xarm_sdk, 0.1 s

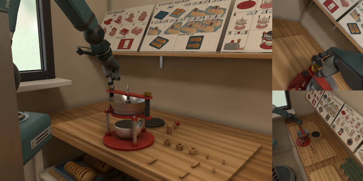R 480 -219 226, 0 0 -100, 87 -49 0, 2, tips 1 34 124, 29 58 126, 7 44 69. Base. Camera -472 -365 382, 98 4 -18, 4 -100 0
arm.set_servo_cartesian([479.8, -218.9, 225.6, 179.8, 0.0, 60.7])
arm.set_gripper_position(18)
arm.move_thumb(0.8, 34.4, 124.4)
arm.move_index(29.4, 58.4, 125.7)
arm.move_middle(6.7, 44.4, 69.0)
base.move(0.0, 0.0, 0.0)

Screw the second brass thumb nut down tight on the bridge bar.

arm.set_servo_cartesian([479.8, -218.9, 225.5, 179.8, 0.1, 60.6])
arm.set_gripper_position(0)
arm.move_thumb(8.5, 39.4, 124.4)
arm.move_index(24.5, 53.0, 123.6)
arm.move_middle(6.7, 44.4, 68.6)
